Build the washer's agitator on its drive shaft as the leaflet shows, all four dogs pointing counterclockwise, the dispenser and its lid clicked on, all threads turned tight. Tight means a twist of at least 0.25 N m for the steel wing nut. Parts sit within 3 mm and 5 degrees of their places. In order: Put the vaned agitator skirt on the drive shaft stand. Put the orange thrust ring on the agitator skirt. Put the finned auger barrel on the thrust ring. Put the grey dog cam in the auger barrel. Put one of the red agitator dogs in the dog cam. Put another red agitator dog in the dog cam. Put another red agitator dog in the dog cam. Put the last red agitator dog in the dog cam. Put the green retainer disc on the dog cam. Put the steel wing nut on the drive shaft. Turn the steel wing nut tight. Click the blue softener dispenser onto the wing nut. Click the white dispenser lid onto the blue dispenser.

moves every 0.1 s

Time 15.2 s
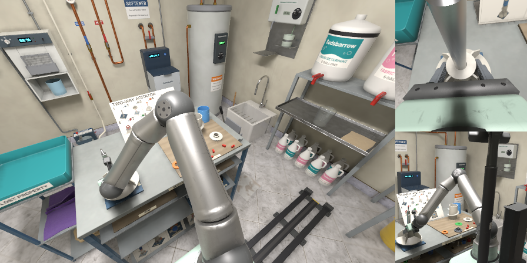C540 R402661360459564565584500554067e484556337

R500509499
R500503500
hold
hold
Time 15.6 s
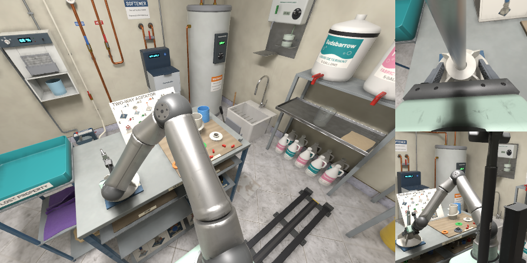C540 R402664361459564565584500554083e483558338

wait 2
R500498499
R502488496500501500500e505492495
R507477492500503500500e510482488
R519473485500506500500
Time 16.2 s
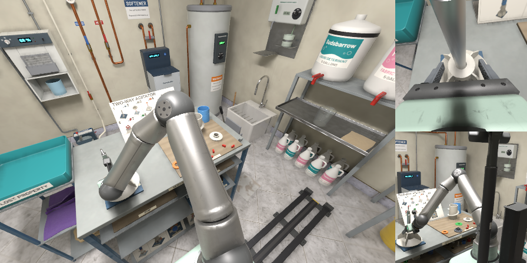C540 R403660359460564565585500553083e486554335

R529473481499508500500
R537476493499509500500
R542480511500510499500
R541487525499510499500e526483485
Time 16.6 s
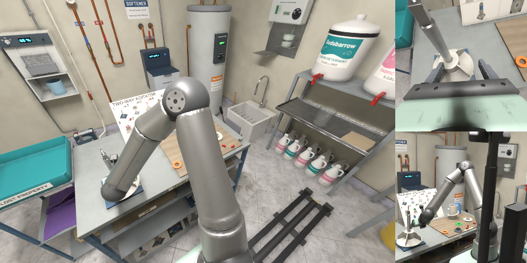C540 R419648356469565570592500540083e495541324

R539494532499510499500e524490494
R538500536499510500500e520496500
R537504536500510500500e517500504
R537508534500510500500e515503508
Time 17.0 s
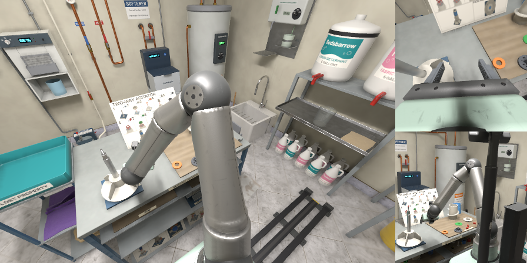C540 R437647371480566573597501526083e504538323

R538511533500510499500e514505511
R539514531500510499500e513508514
R539517528500510500490e513510516
R539522525499510500500e513514519
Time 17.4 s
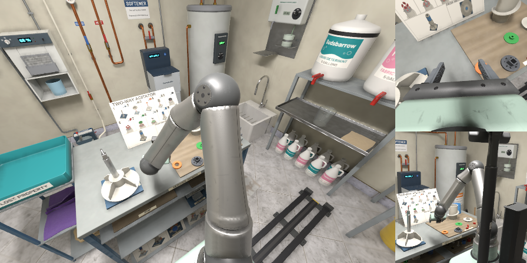C540 R454654385492566575599500510073e510542329

R538526521499509500500
R532529515500509500500
R526530509500508500500
R516527505500506500500
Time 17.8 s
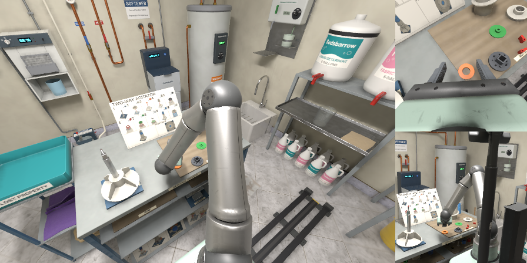C540 R469666392502567574600500497073e515550339

R508520502500504500500
R502510500500502500500
R500503500
hold
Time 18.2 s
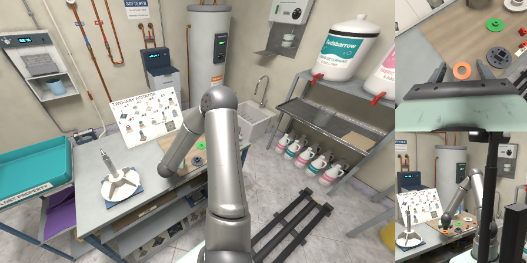C540 R471672392505567574600501493073e514555343

hold
hold
hold
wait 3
R499510499
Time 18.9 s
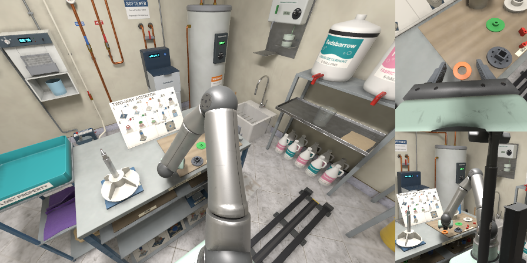C540 R471672392505567574600500493073e514555343

R499520499500501499500
R500519500e498518514
R500511500500500500500
hold
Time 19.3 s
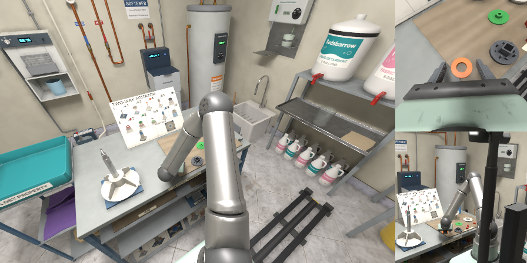C540 R470679392506567574600500492073e513561348

R500501500
R500501499500500500460
R500501500500500500460
R500500500500500500460
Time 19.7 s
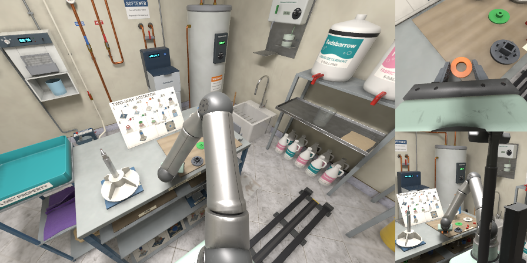C540 R470679392506567574600500492052e513562349

R500500500500500500490
R500500500500500500490
R500500500500500500490
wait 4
R498485499500499500500
R495469498500498500500
R489460494500497500500
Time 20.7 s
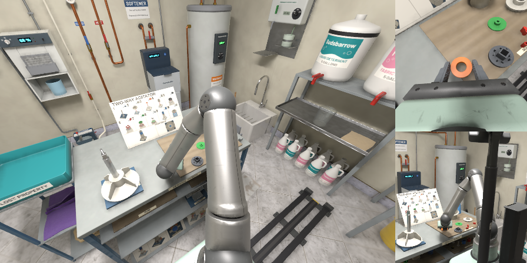C540 R469670391504567574600500494052e513556344

R482456492500496500500e499465467
R477455490500495500500e498467465
R475457488500495500500e495470463
R472459487500495500500e494474463
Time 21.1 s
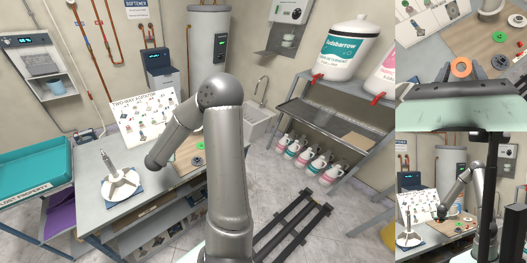C540 R460653387499567575600500501052e512541328

R470459486500495500500e494477464
R469460486499495500500
R468462486499496500500
R468463485500496500500
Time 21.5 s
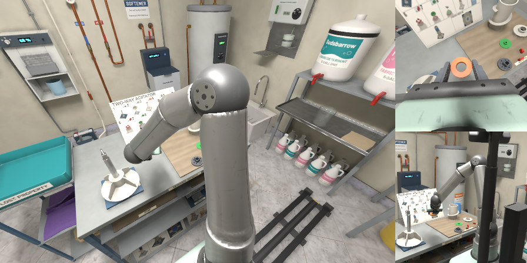C540 R444633380493567574600500509052e509532312

R467464484500495500500
R466465484500495500500
R465466484500495500500e497495488
R464467484500495500500e497498493
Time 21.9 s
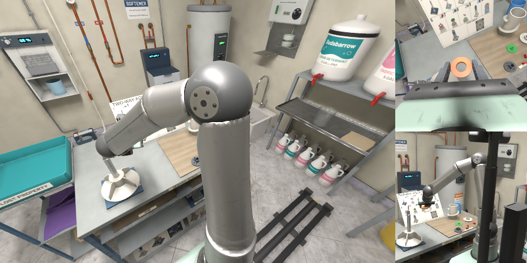C540 R429617373488567573599500517052e507528303

R463469483500495500500
R461471482501496500500
R460475482501496500500
R461485482500495500500
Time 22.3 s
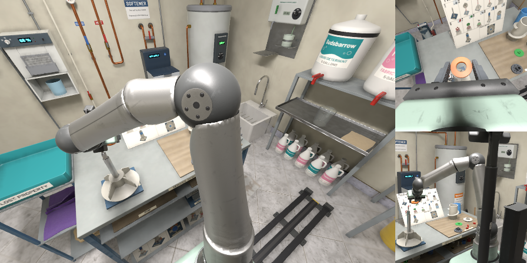C540 R411605365483567572597499523052e503529304

R465496483500496501500
R476507489500497501500
R489514495500498500500e492507513
R497510499
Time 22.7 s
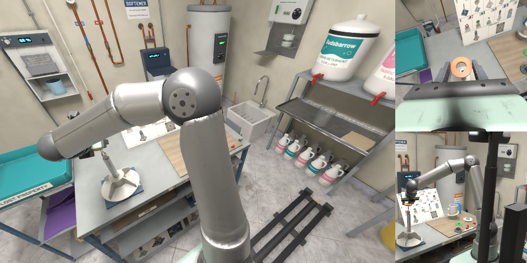C540 R402609360480567571596500527052e497532309

hold
hold
hold
hold
hold
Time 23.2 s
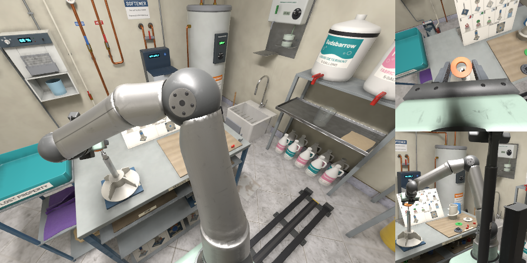C540 R402609361480567571596500527052e496533310

R501512499500499500500
R501524499
R501527500
R500525500
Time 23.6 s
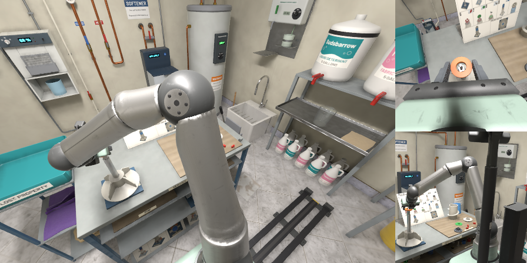C540 R403618360479567571596500528052e494534313

R500524499
R500526500
R500533500e488514517
R500540500e485518521
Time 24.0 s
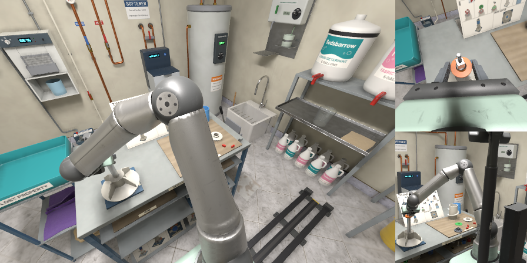C540 R403632361479567571596500528052e489539319

R500543500e482520521
R500543500e481521520
R500543500e481523519
R500541499e482524517
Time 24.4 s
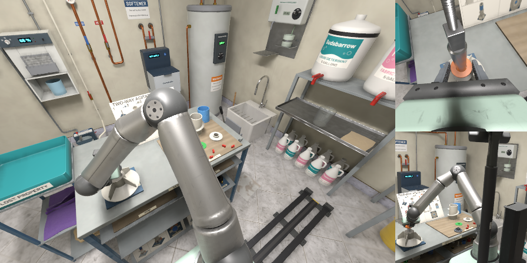C540 R403652361479567571596500528052e481549328

R500529500e487518512
R500516500500500500516e493510507
hold
hold
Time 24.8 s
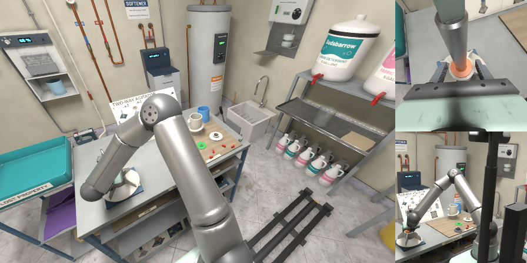C540 R403658360479567571596500528068e477554331

R500500500
hold
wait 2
R504489492
R511477483499501500500
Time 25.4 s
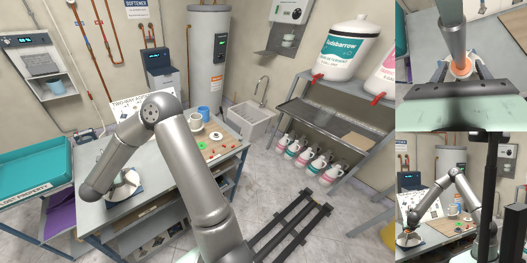C540 R404655358480567571596500528068e478553330

R522470482499503500500
R532469489498504499500
R539472503497504499500e539470476
R541475518498503500500e541474478
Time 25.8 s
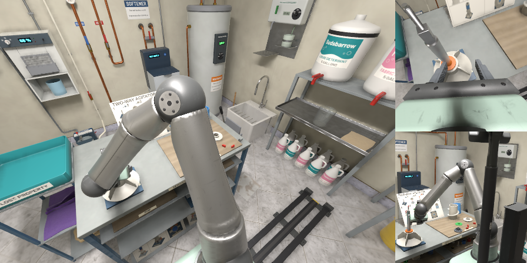C540 R419641356484569570597500523068e491539319

R540480530498503499500e537479479
R538483535497504499500e531484482
R536487538497504500500e526488486
R535488540498503500500e522492490
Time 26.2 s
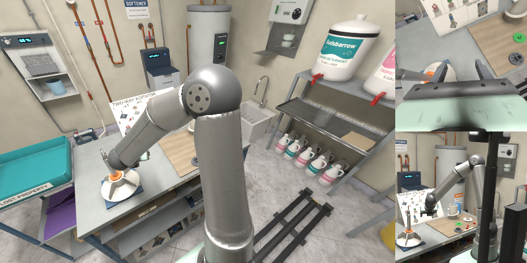C540 R436635372487572568598501518068e505531311

R534490541498503499500e519496494
R533491542498504499538e516499499
R532492543498504500500e515501504
R532493543498504500500e515503509
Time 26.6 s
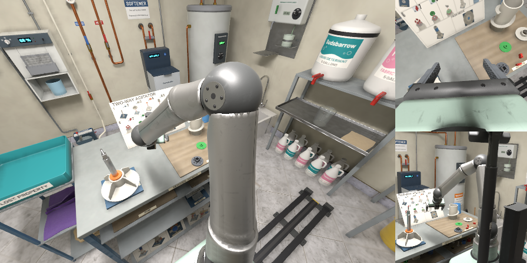C540 R451630391492574566599500512106e513531310

R531495544498504499500e515506513
R530496544498503499500e515508517
R530496544498503500500e516510519
R530497545498504500500
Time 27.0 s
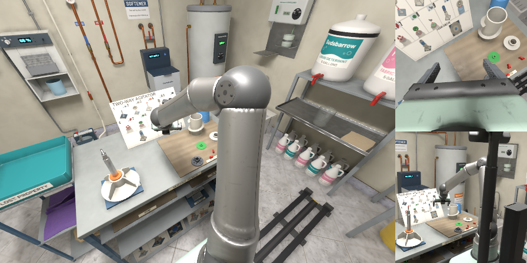C540 R463629408495576564600500508106e520534318

R529499546498503500500
R528499545498503500500
R529500545499504500500
R528502546499504500500e516523527
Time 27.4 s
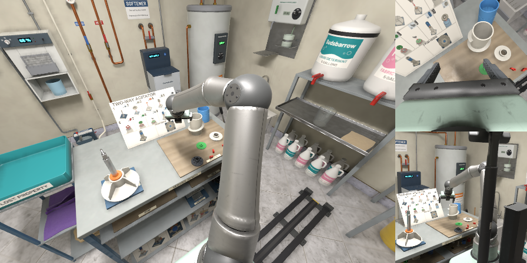C540 R478629431499579562600500501106e527542328

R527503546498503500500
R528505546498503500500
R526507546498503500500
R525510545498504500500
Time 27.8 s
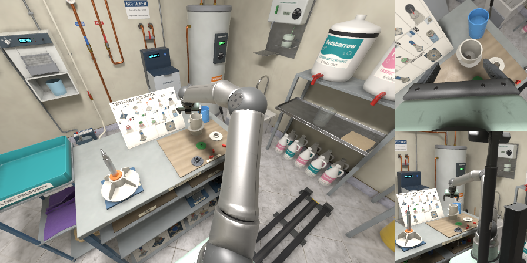C540 R490631451502581558600500496106e533555341

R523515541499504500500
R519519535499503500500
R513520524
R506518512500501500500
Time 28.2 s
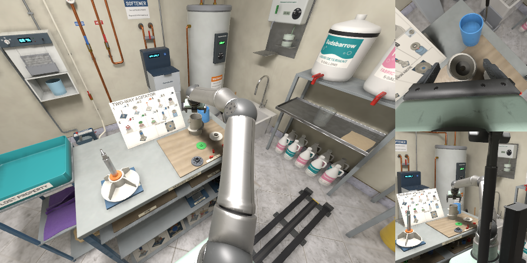C540 R498640465504583556600500493106e533569351

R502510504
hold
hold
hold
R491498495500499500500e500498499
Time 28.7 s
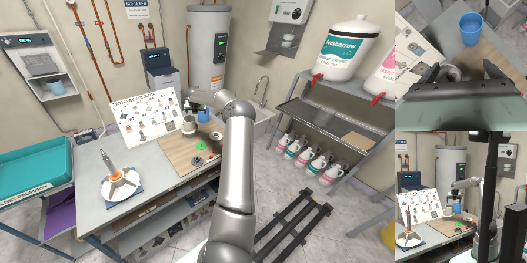C540 R498642465504582556600500492106e532570353

R482495490500498500500e498495497
R478495488500497500500
R479497488500497500500
R484503491499497500500
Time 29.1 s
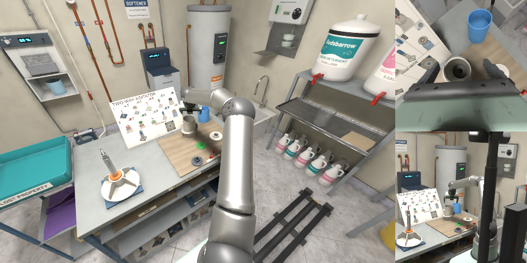C540 R490640461502582557600500496106e531567351

R489506494
R494505497500499500500
hold
hold
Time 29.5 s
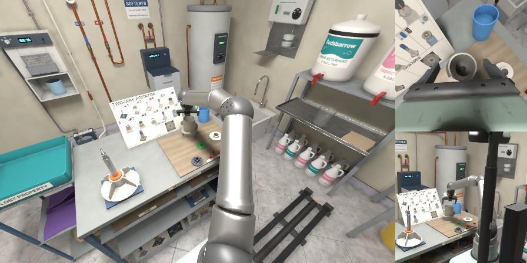C540 R486641459501583556600500498106e530567351

hold
R501515500
R501529500
R501526500499500500500
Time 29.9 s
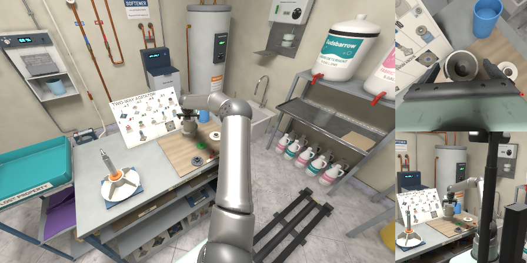C540 R487649459501583556600500498106e529569352

R500513500
R500504500
R500502500
hold
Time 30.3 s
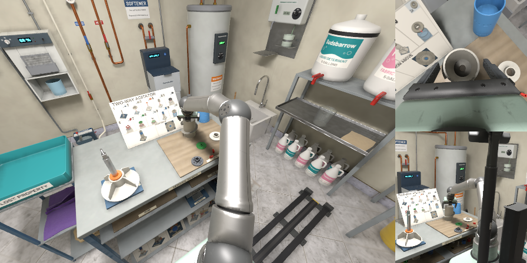C540 R487651459501583556600500498106e529571353

R500500500500500500460
R500500500500500500460
R500500500500500500460
R500500500500500500460
R500500500500500500490
R500500500500500500490
R500500500500500500490
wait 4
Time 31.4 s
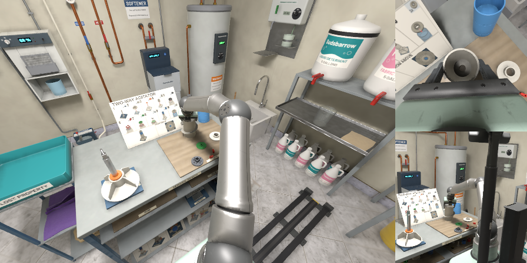C540 R487651459501583556600500498080e529571353

R497484497500498500500
R493468493500497500500
R487459485501497500500
R481459477500496500500e503474482
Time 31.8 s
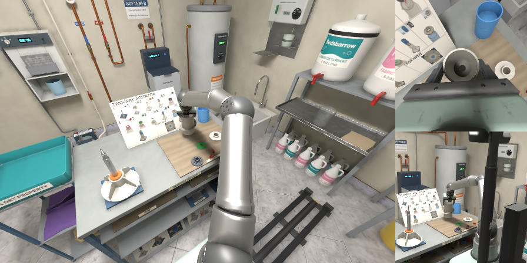C540 R483640455499583556600500502080e529564349

R477459472500495500500
R475462469500495500500
R472465468500495500500
R472466467500495500500
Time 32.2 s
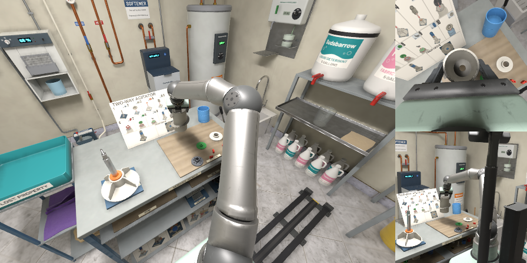C540 R472623442495583556600500509080e529552340

R471468466500495500500
R470469465500495500500e496482480
R470470465500495500500
R471470465500494500500
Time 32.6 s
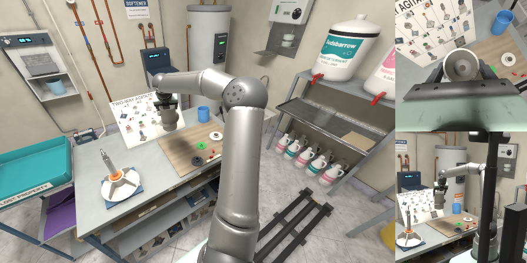C540 R459609427491583555599500517080e526543330

R470471463499494500500
R470473464499495500500
R469474464500495500500
R468474463500495500500
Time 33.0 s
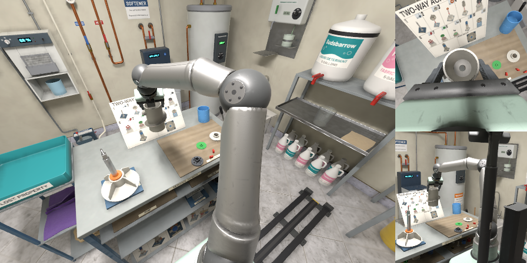C540 R445597410486583554597500525080e522536321

R468474462500495501500
R468476463500495501500e491491485
R469477462500495500500e490493488
R468478462500495500500e489494488
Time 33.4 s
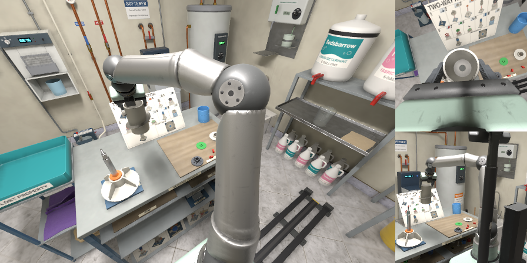C540 R431586393482583552594500533080e518532314

R467479461500495500500e487494488
R467480461500495500500e486495490
R467483460501495500500e486497492
R467487460500495500500e485498494
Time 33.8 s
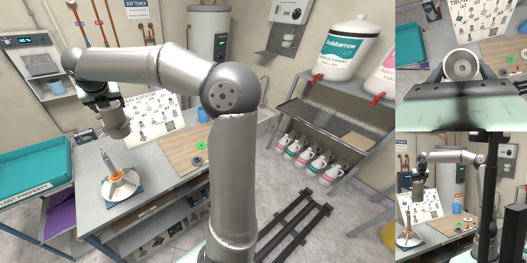C540 R416578376478583551592500540080e512530310

R467494462500495500500e484499496
R471502466500496501500e486501497
R481510476500497500500e491501499
R491514488500497500500
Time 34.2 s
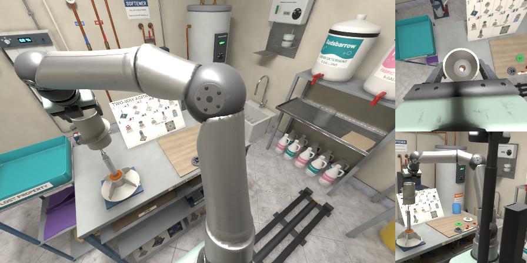C540 R403578361475583550589500546080e506530309

R496510496
hold
hold
hold
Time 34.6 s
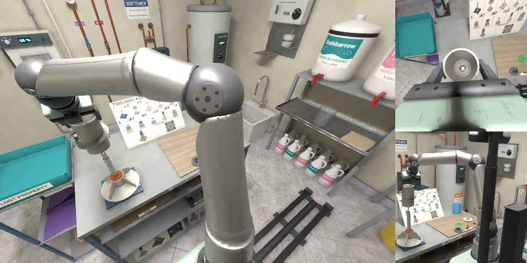C540 R402581360474583549588500547080e505530309

R501512500
R501524500
R501526500
R501524499
